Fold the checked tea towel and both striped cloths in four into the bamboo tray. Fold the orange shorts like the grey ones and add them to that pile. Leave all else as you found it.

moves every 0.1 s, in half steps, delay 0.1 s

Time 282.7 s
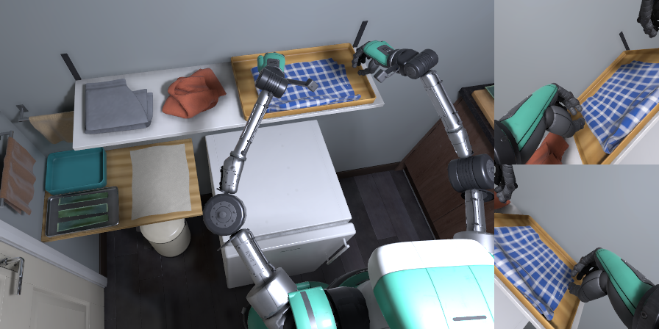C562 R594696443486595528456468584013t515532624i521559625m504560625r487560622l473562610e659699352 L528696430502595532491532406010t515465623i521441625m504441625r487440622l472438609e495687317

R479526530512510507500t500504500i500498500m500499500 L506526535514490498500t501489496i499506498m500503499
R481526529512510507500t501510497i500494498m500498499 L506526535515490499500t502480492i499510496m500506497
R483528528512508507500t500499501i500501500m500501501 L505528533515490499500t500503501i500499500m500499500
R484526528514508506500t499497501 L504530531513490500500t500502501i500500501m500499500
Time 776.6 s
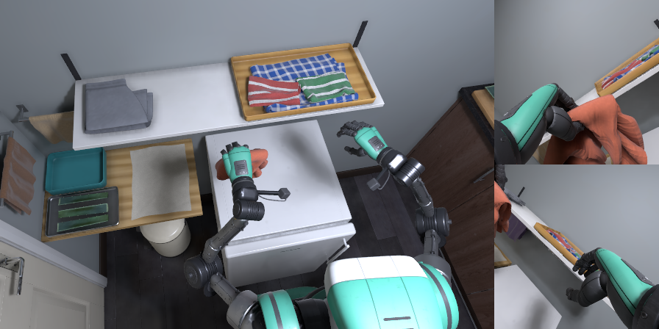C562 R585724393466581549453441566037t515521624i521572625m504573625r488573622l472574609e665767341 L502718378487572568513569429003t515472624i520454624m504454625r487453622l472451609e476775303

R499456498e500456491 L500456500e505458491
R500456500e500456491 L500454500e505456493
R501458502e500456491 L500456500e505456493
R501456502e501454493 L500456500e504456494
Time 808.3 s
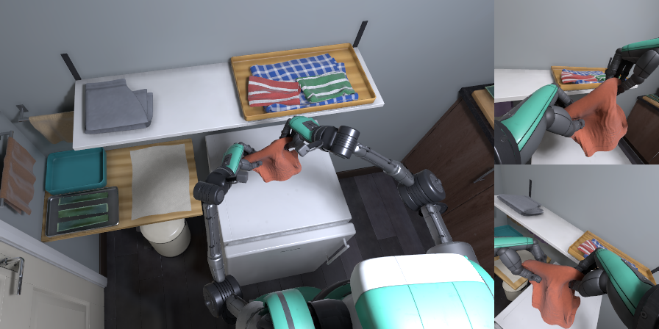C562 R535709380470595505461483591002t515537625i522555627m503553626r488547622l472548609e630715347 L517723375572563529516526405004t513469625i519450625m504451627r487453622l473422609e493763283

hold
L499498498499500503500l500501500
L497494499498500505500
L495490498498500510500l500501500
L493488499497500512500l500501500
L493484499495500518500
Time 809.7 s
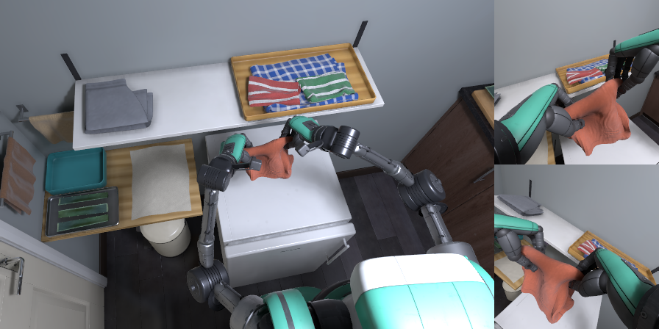C562 R535709380470595505461483591002t515537625i522555627m503553626r488547622l472548609e631715347 L512715375548585523508522403004t513469625i519450625m504451627r487453622l472425609e482749291

L497480499495500522500l500501500
L498478501495500522500l500501500
L498478501496500520500
L498482501497500517500l500501500
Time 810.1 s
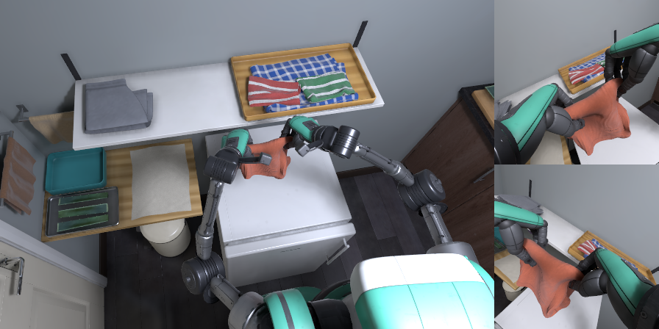C562 R535709380470595505461483591002t515537625i522555627m503553626r488547622l472548609e631715347 L511712375534592520505519402003t514469625i519450625m504451627r487453622l472426609e479741296

L500484500496500515500l500501500
L501488502496500511500
L500490500499500507500l500501500
L500496500l500501500
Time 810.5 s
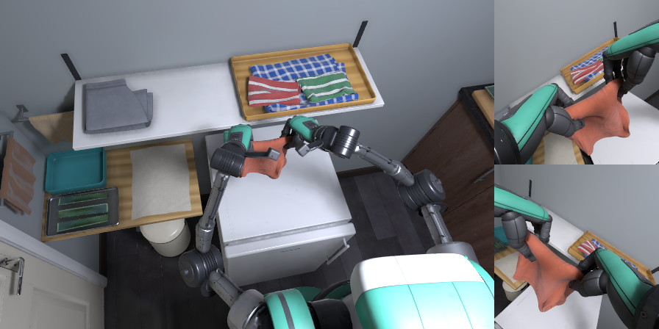C562 R535709380470595505461483591002t515537625i522555627m503553626r488547622l472548609e631715347 L510709375524595517503517402003t514469625i519450625m504451627r487453622l472427609e478736299

hold
Ll500501500
hold
Ll500501500
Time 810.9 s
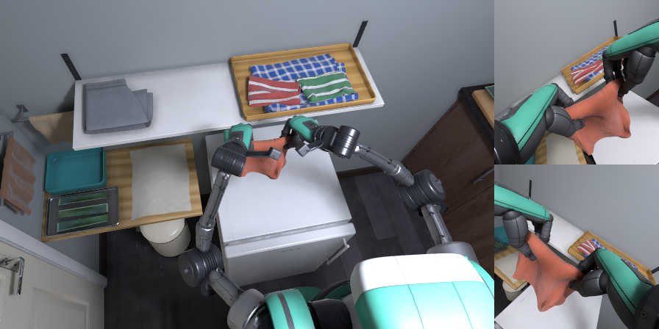C562 R535709380470595505461483591002t515537625i522555627m503553626r488547622l472548609e631715347 L510708375523596518503517402003t514469625i519450625m504451627r487453622l472428609e478735299

Ll500501500
hold
Ll500501500
L502498499498500501500
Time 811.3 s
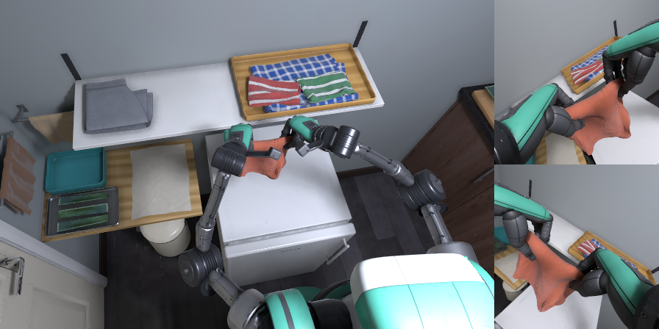C562 R535709380470595505461483591002t515537625i522555627m503553626r488547622l472548609e631715347 L510708375523596518503518402003t514469625i519450625m504451627r487453622l472429609e478735299

Ll501501500
Ll501501500
hold
Ll500501500
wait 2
Ll500501500
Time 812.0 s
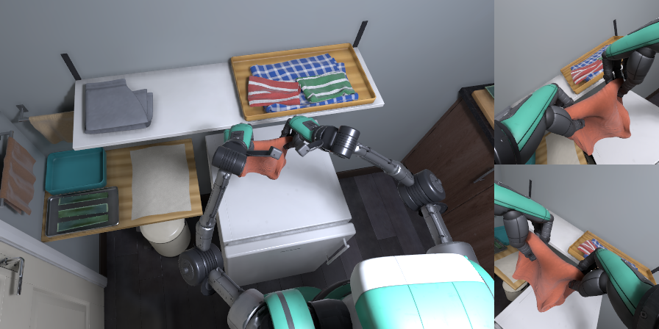C562 R535709380470595505461483591002t515537625i522555627m503553626r488547622l472548609e631715347 L510708375522596517503517401003t514469625i519450625m504451627r487453622l473431609e478735299

hold
hold
Ll500501500
hold
hold
Ll500501500
hold
hold
Ll500501500
hold
hold
Ll500501500
hold
hold
Ll500501500
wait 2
Ll501501500
hold
R502494499 L502494499502500499500
R504488500503500501500 L504488500l500501500
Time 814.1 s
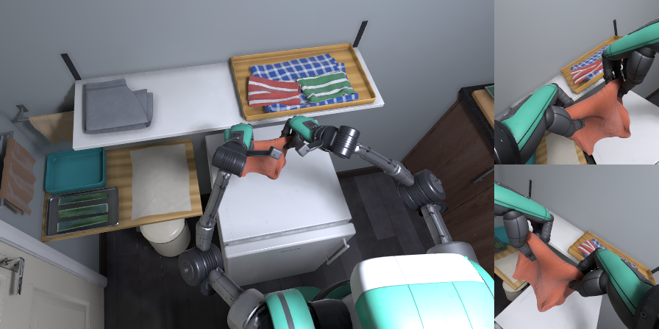C562 R536709380470595505461483591002t515537625i522555627m503553626r488547622l472548609e631715347 L510708375523596517503517402003t514469625i519450625m504451627r488453622l473435609e478735299

R510478502505500502500 L508480503503500501500
R513472505505500502500 L513472505505500502500
R517464507507500501500 L517464507507500501500l500501500
R520460508507500501500 L520458508509500500500
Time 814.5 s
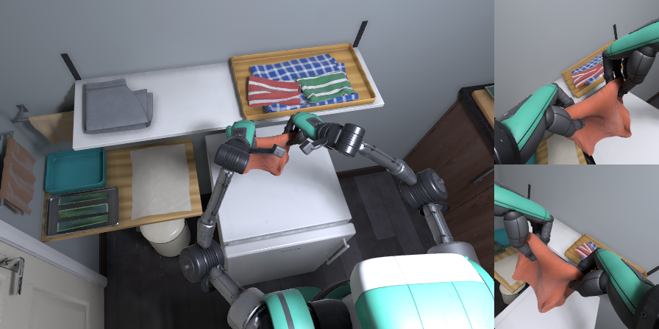C562 R537704381469595508461480590002t515537625i522555627m503553626r488547622l472548609e631713347 L512704376522595520503520402003t514469625i519450625m504451627r488453622l472436609e479733301

R521456512510500502500 L520454513510500502500l500501500
R520456515510500502500 L520456515510500502500l501501500
R520456519510500502500 L521458516510500502500l501502500
R521458521510500502500 L520458519512498501500
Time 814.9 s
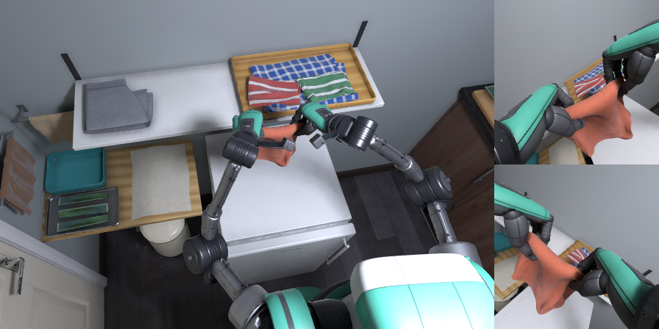C562 R542695384468594514462474588002t515537625i522555627m503553626r488547622l472548609e633710347 L516695379521594526502526404003t514469625i519450625m504451627r488453622l472437609e481728306

R522460523512500503500e516478501 L522458523512500501500
R522462523512500503500 L523460524512500503500l500501500
R523464524512500503500 L524464526512500503500
R523468529512500503500 L524468526512500503500l500501500
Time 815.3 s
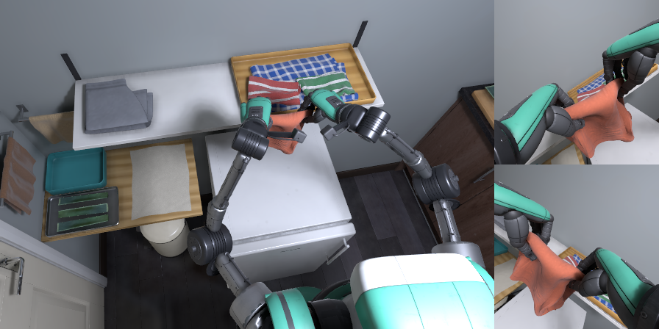C562 R546687390466592522462466586002t515537625i522555627m503553626r488547622l472548609e637706347 L521686385519592534502534406003t514469625i519450625m504451627r488453622l472438609e484723310

R522470532512500503500 L521468530512500503500l500502500
R521470534512502503500 L521470534514500502500
R520472537512502503500 L520474537514500502500
R519476540512500503500 L519476540514500502500l501502499
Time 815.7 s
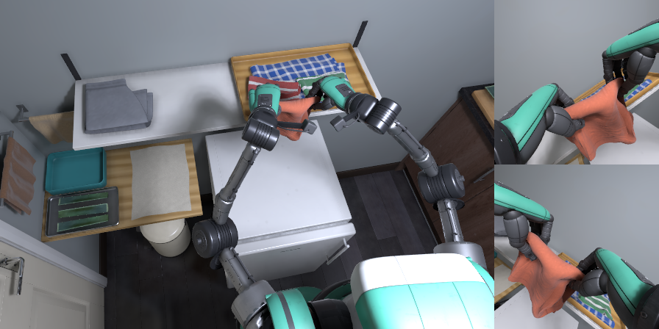C562 R551681397465589530463458583002t515537625i522555627m503553626r488547622l472548609e639704347 L525680392518589542501543410003t514469625i519450625m504451627r488453622l472440609e487719313

R517480540512500503500 L517478540512500501500
R514480542512500503500 L516482541512500501500
R515482544512500503500 L516484541512498503500
R515484544512500503500 L515486544512498503500l500499500
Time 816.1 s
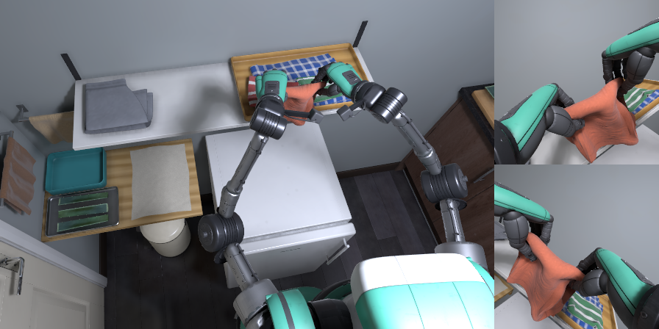C562 R554676408463585538464449578002t515537625i522555627m503554626r488547622l472548609e641704347 L529675402516585550500551414003t514469625i519450625m504451627r488453622l472442609e492716317

R513488540512500501500 L513488540512500501500
R510492535510500502500 L510490535511500499500
R506494526 L508492525509500500500
R505496520505500502500 L504496518
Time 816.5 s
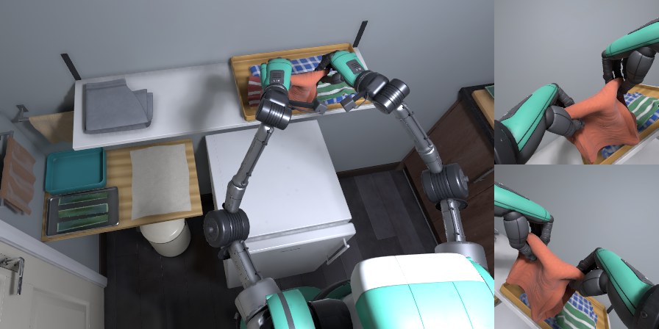C562 R556674415462582543464444575002t515537625i522555627m503554626r488547622l472548609e641704347 L531673410516582556500556417003t514469625i519450625m504451627r488453622l472441609e495715318

R503496510 L503498510503500501500
hold
hold
hold
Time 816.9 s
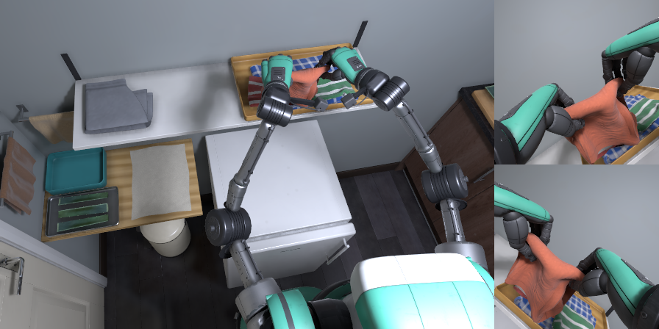C562 R557674417462581545465443574002t515537625i522555627m503554626r488547622l472548609e641704347 L531673412515581557500558418003t514469625i519450625m504451627r488453622l472441609e496714319

hold
hold
hold
hold
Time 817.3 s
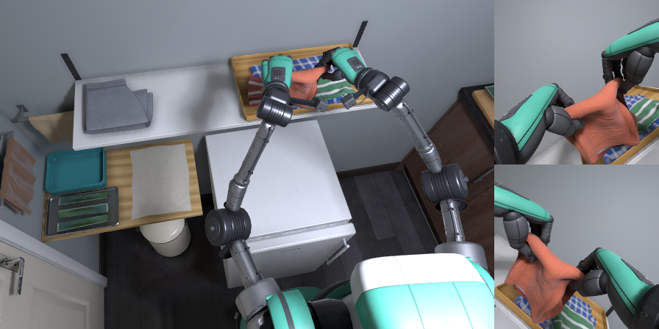C562 R557674417462581545465443574002t515537625i522555627m503554626r488547622l472548609e641704347 L531673412515581557500558418003t514469625i519450625m504451627r488453622l472441609e496714319

hold
B500503500
B500507500
R497498499 B500514500
B500520500
B500526500
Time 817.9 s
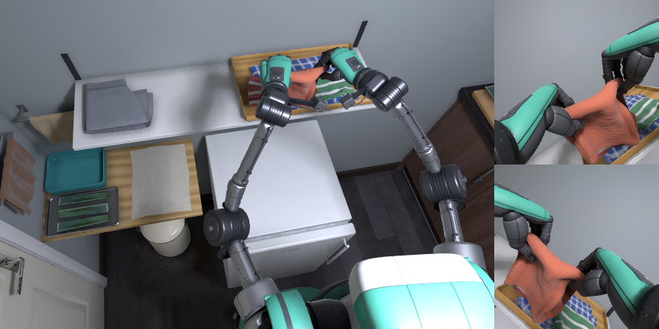C562 R555674417462581545465442574002t515537625i522555627m503554626r488547622l472548609e639704346 L530673411515581557500558418003t514469625i519450625m504451627r488453622l472441609e493714318

B500531500
B500536499
L497498499 B500541499
B500546500
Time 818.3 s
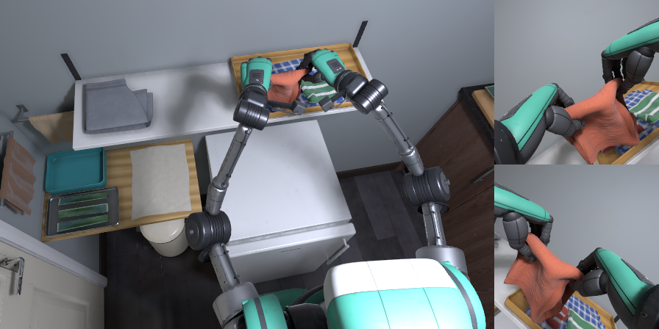C562 R542674414462581545465442574002t515537625i522555627m503554626r488547622l472548609e626704344 L517673409515581557500558418003t514469625i519450625m504451627r488453622l472441609e481714316

B500550500
B500553499
B500555499
B500558500
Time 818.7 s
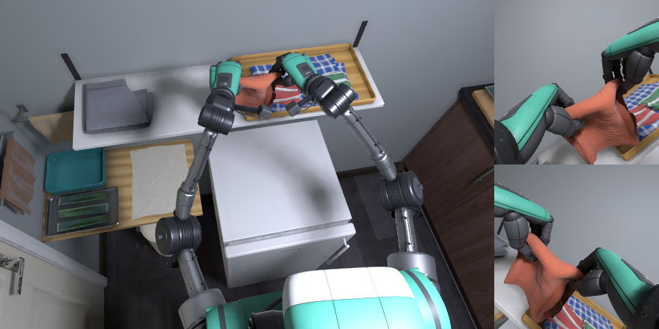C562 R522674410462581545465442574002t515537625i522555627m503554626r488547622l472548609e606704340 L497673405515581557500558418003t514469625i519450625m504451627r488453622l472441609e461714312

B500560500
B500562499
B500562499
B500562500
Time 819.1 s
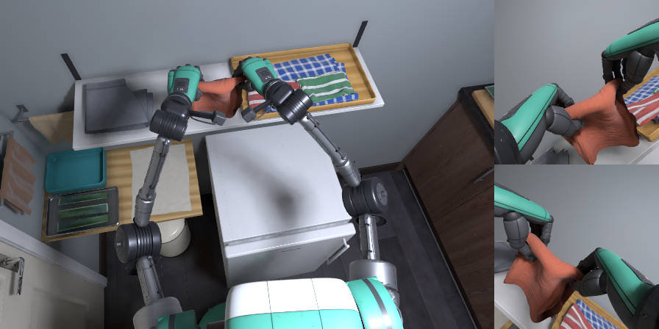C562 R498674406462581545465442574002t515537625i522555627m503554626r488547622l472548609e582704335 L473673400515581557499558418003t514469625i519450625m504451627r488453622l472441609e436714308

B500561500
B500560499
B500559499
B500557500
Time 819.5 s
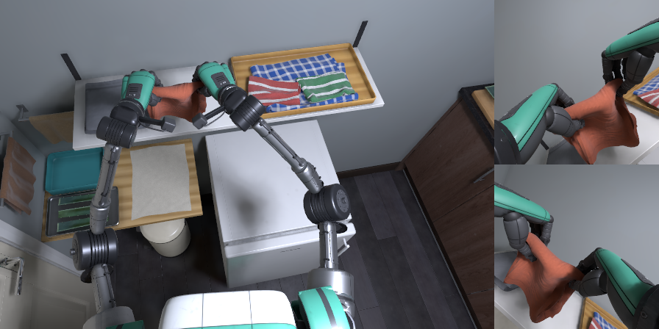C562 R472674401462581545465443574002t515537625i522555627m503554626r488547622l472548609e557704330 L447673396515581557499558418003t514469625i519450625m504451627r488453622l472441609e411714303

B500553500
B500549500
B500546499
B500542499
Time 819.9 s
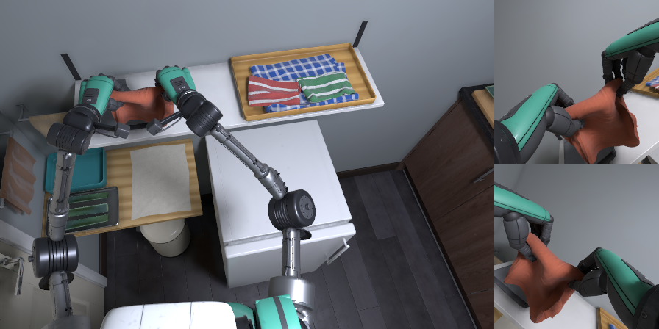C562 R449674396462581545465443574002t515537625i522555627m503554626r488547622l472548609e534704326 L424673391516581557499558418003t514469625i519450625m504451627r488453622l472441609e389714299

B500537500
B500531500
B500526500
B500520500
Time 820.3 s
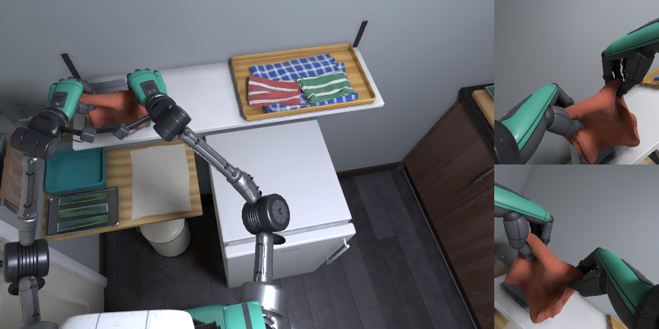C562 R434674393462581545465443574002t515537625i522555627m503554626r488547622l472548609e519704323 L409673388516581557499558418003t514469625i519450625m504451627r488453622l472441609e373714296

B500514500
B500508500
B502505500
B507510500
